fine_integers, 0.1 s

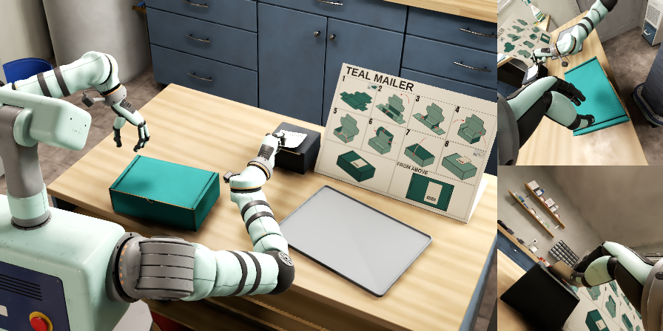R 717 -236 105, 85 -13 -50, 50 -8 87, 0, tips 12 33 104, 18 41 105, 4 43 105. L 514 90 169, -25 14 -96, -24 95 21, 30, tips 13 -18 104, 18 -60 105, 3 -60 105. Base. Camera -663 -680 1178, 73 28 -62, 34 -94 -2
71713,-23561,10523,16800,14401,8267,0,1231,3344,10409,1758,4061,10488,399,4311,10453,51369,9038,16934,3946,-28714,-2606,2967,1276,-1804,10419,1759,-6014,10520,330,-6047,10492,0,0,0

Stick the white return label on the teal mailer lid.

70707,-23343,13636,16770,14372,8305,37,1376,4594,9937,1654,3386,10226,397,4001,10349,51258,9035,17005,3949,-28724,-2601,2968,1278,-1771,10424,1759,-5963,10519,322,-5978,10496,-9,0,-4
